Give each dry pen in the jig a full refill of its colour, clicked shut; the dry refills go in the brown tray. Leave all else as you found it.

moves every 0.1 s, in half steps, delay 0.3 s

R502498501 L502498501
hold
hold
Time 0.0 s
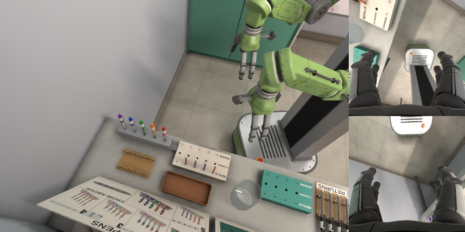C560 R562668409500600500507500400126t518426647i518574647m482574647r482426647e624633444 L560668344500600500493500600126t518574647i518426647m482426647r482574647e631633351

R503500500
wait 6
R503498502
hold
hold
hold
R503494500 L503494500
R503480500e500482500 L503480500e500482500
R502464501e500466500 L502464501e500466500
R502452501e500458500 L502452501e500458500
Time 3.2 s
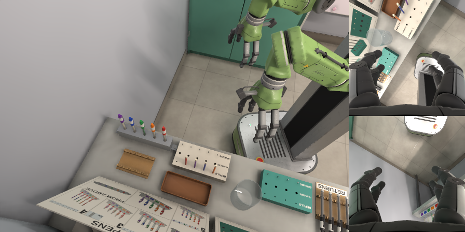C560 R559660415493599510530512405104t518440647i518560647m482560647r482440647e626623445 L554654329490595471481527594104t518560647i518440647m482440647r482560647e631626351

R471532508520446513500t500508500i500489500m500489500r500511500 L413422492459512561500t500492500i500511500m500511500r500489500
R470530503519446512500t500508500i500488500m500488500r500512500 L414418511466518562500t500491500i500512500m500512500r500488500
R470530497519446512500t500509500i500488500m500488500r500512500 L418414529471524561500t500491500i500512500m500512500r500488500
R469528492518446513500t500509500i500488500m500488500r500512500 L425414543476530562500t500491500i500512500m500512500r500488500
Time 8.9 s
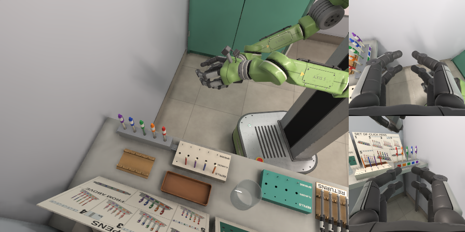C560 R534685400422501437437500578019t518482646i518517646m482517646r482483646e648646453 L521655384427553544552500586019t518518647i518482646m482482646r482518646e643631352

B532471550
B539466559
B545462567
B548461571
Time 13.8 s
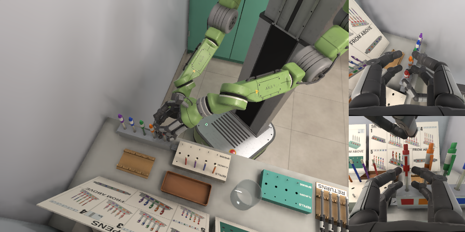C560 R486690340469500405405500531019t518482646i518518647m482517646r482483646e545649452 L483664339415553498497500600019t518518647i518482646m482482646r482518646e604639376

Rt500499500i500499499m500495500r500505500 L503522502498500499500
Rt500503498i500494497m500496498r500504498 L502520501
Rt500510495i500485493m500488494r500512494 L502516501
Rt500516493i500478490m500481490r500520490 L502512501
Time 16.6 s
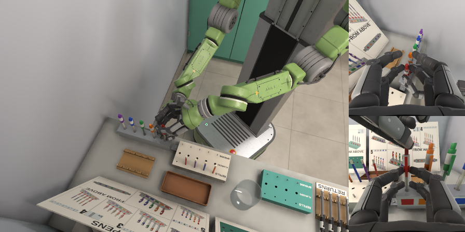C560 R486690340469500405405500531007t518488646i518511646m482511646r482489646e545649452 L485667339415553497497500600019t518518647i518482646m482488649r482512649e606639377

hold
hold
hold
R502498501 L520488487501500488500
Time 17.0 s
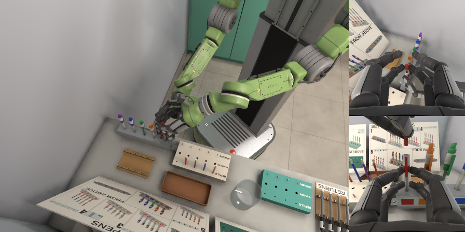C560 R486690340469500405405500531007t518488646i518511646m482511646r482489646e545649452 L485664339415553497497500600019t518518647i518482646m482488649r482512649e606638376

R502494501 L538476469502500474500
R502474501 L552468454501500466500
R502452501 L555464447500500463500
R502422501 L545470451500500473500
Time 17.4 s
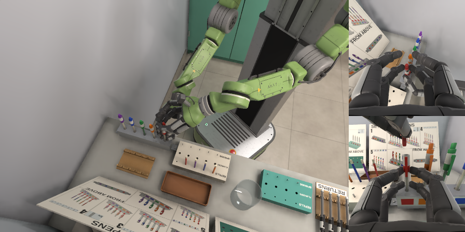C560 R486690340469500405405500531007t518488646i518511646m482511646r482489646e545649452 L486663338417556498497500600019t518518647i518482646m482488649r482512649e605638376

R502396501 L531478458
R499384492 L522482464
R497384478499500502500 L519482464
R496400459500500510500 L519484464
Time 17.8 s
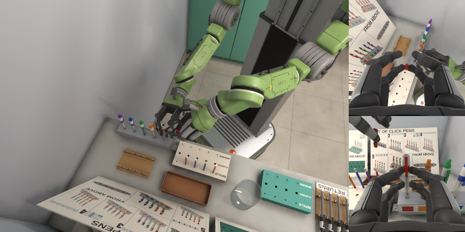C560 R486680340469501405405500531007t518488646i518511646m482511646r482489646e548647455 L497657327432573498498500600019t518518647i518482646m482488649r482512649e600631372

R495424444502496521500e475470464 L519486464e496498492
R500452440504492541500 L519486464
R505474446508490559500 L518486466
R509486452509488567500 L520486467
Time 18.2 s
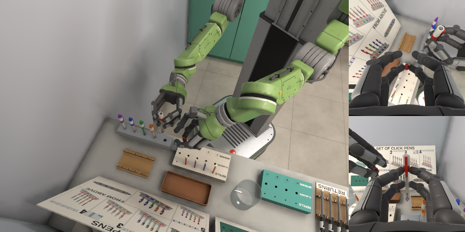C560 R485656335468500405405497532007t518488646i518511646m482511646r482489646e548638456 L501654319433574498498500600019t518518647i518482646m482488649r482512649e598630369

R509482454510486570500 L520482467
R509486454510486570500 L520484467
R509486454510488570500 L520484467
R509484454511488568500 L520484467
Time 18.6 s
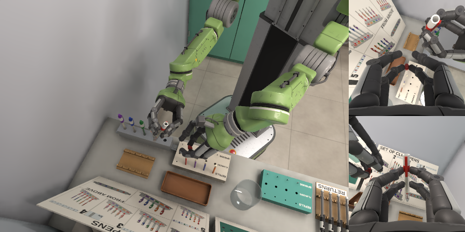C560 R485649322477494403412459524007t518488646i518511646m482511646r482489646e542640447 L505651311433574498498500600019t518518647i518482646m482488649r482512649e597628366

R509484454511488568500 L518484466
R508486453511486568500 L521486466
R509484454511488568500 L518484469
R515478466508490569500 L515488476
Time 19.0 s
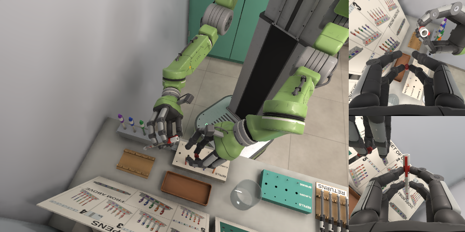C560 R488645312490493401444418512007t518488646i518511646m482511646r482489646e537641438 L509648304433574498498500600019t518518647i518482646m482488649r482512649e596626362

R523472480505494569500 L510490483
R527464490501498571500 L508494493
R530460500500498570500
R526462505498500569500
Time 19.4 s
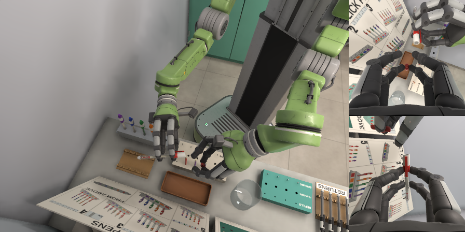C560 R490642302501498400493400502007t518488646i518511646m482511646r482489646e532639429 L513645296433574498498500600019t518518647i518482646m482488649r482512649e595624358

R522468504498500566500
R513476502498500549500
R504480501498500529500
R494482501
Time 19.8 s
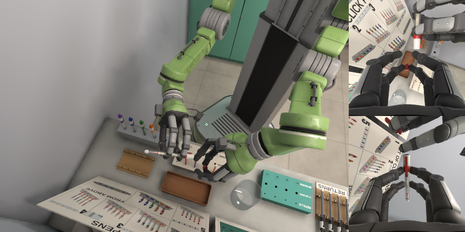C560 R496635300502500400545411501007t518488646i518511646m482511646r482489646e533639430 L514644295433574498498500600019t518518647i518482646m482488649r482512649e595624357

R485480504499500504500
R479478504
R479478502500500497500
R480488500500500490500 L500496503500500497500
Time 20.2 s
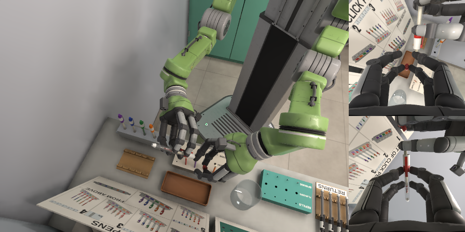C560 R497630300502500400566425501007t518488646i518511646m482511646r482489646e534639430 L514645295433574498498500600019t518518647i518482646m482488649r482512649e595624357

R482500501500500483500 L500496503500500493500
R478522503500500463500 L500496503500500483500
R476538502502500444500 L499494504501500476500
R476548502503500432500 L499492504500500473500
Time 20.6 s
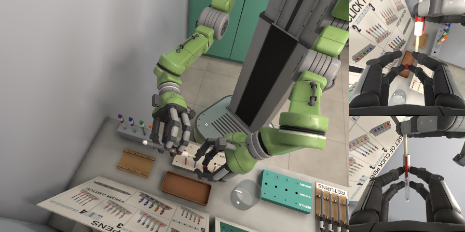C560 R493627300502500400566425502007t518488646i518511646m482511646r482489646e531637428 L514644295433575498498500600019t518518647i518482646m482488649r482512649e595624357

R480554503501500428500i500478490 L500492507501500476500
R490556503501500428500 L498494516500500483500
R498552503502500434500 L495494524e489502502
R502542504501500448500e497506498 L486498522500500497500e488514499
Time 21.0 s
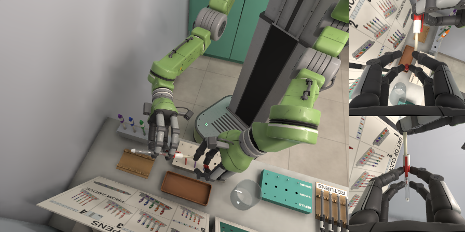C560 R487634300502500400531405500007t518488646i518511646m482511646r482489646e529637427 L514644295446584499498500600019t518518647i518482646m482488649r482512649e590619354

R505528504502500464500 L478504516
R503512502500500483500 L476504509
L480504507
R502498501500500500500 L489500504
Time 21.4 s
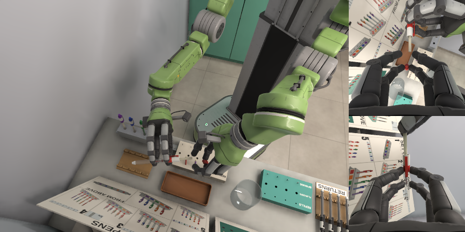C560 R486646300503500400483401500007t518489646i518511646m482511646r482489646e528638426 L512643299453588499498500600019t518518647i518482646m482488649r482512649e588619354

hold
hold
hold
hold
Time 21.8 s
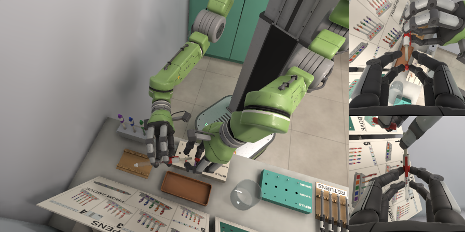C560 R486648300503500400476403500007t518489646i518511646m482511646r482489646e528638426 L508644300454589499498500600019t518518647i518482646m482488649r482512649e585619353

hold
Lt500490500i500510500m500506496r500494496
Lm500507496r500493496
R500498503 Lm500508495r500492495
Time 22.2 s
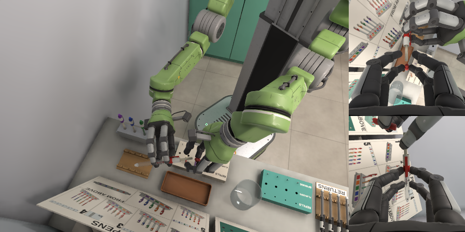C560 R486648300503500400476403499007t518489646i518511646m482511646r482489646e528638426 L508644300453589499498500600019t518518647i518482646m482488649r482512649e585619353

Lm500512494r500488494
Lt500498499i500504499m500515493r500484493
Lt500497499i500506499m500517493r500483493
hold
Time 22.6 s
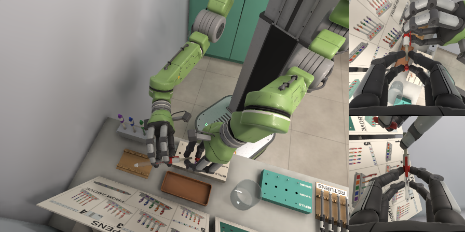C560 R486648300503500400476403499007t518489646i518511646m482511646r482489646e528638426 L508644300453589499498500600004t518509647i518490647m482488647r482512647e585619353

hold
hold
R503502502500500490500 L500496503500500490500
R503510502500500480500 L500494503500500480500
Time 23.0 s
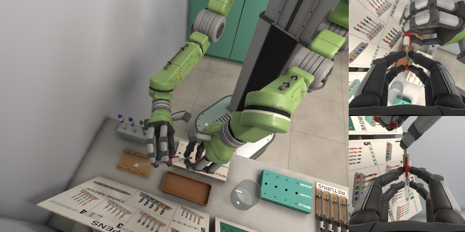C560 R486648300503500400476403499007t518488646i518511646m482511646r482489646e528638426 L508644300453589499498500600003t518509647i518491648m482489647r482512647e585619353

R503516502500500470500 L499492502502500471500
R506520502500500463500 L498490503500500463500i500502498m500506499r500493499
R509522502503500460500 L498486503500500460500t500496498i500503497m500509499r500489498
R510520503502500461500 L499484504500500460500t500495498m500512498r500487497
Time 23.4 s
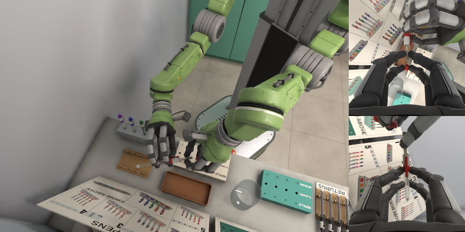C560 R486649300503500400469405499007t518488646i518511646m482511646r482489646e528638426 L508644300460592499498500600003t518509647i518491648m482489647r482512647e583616352

R508516503500500467500 L502482504501500466500t500495497i500505496m500515496r500485495
R502516504501500476500 L508478503501500476500t500495497i500507496m500518492r500482492
R489512504501500486500 L519468504501500486500i500509496m500518492
R475510506 L528458509499500494500
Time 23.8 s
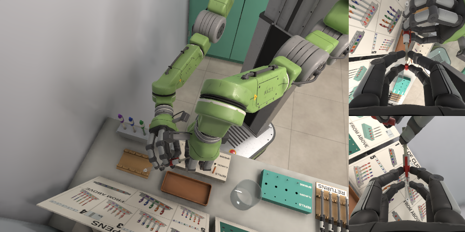C560 R488654300503500400440420498007t518488646i518511646m482511646r482489646e529639426 L508642300491600500498500600003t518508647i518490647m482488649r482511649e572604348

R468512506e486494492 L536452509e515482506
R467510510500502497500e487496490 L535460506500502503500e518494503
R477506528497508480500e497488508 L527496498501506508500e518524499
R489498544495514464500e520496533 L518540489502510514500
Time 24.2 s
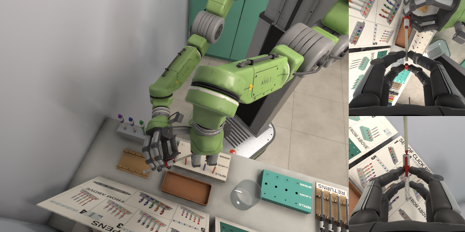C560 R484657300503500400433426498007t518488646i518511646m482511646r482489646e527638425 L513634301500600500498500600002t518508646i518490646m482488649r482511649e570595347

R501490561493520450500e544510558 L512580481504516521500
R510484573493526440500e557514573 L506606475504518525500e529596492
R515480576491526436500e561502576 L502614471503518530500e532590497
R514482578490526437500 L500616473502520531500
